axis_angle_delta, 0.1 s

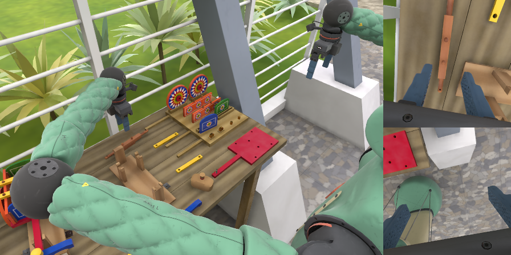R 450 -440 302, 0 0 -100, 0 -100 0, 110. L 886 173 110, 0 0 -100, -100 2 0, 42. Base. Camera 103 526 833, 54 -50 -67, -68 -73 0

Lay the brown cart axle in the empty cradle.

right position: 0.0 0.0 0.0
left position: 0.5 -0.3 -4.3; rotation: 0.01 -0.08 1.00 5.5
base: 0.0 0.0 0.0
